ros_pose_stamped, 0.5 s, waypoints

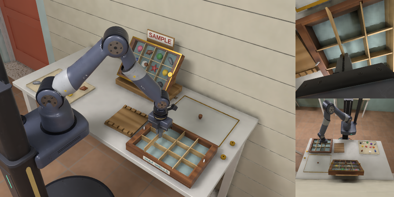R 372 -357 866, 3 0 -100, 1 -100 0, 3. Base. Camera -460 -880 1840, 64 47 -61, 61 -79 3
pose: {position: {x: 0.3720, y: -0.3568, z: 0.8658}, orientation: {x: 1.000, y: 0.004, z: 0.013, w: 0.002}}
gripper: {position: 0.0031}
base: {forward: 0.0000, left: 0.0000, turn_left: 0.000}

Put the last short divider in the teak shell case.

pose: {position: {x: 0.3739, y: -0.3565, z: 0.8432}, orientation: {x: 1.000, y: 0.004, z: -0.002, w: 0.000}}
gripper: {position: 0.0001}
base: {forward: 0.0002, left: 0.0001, turn_left: -0.001}
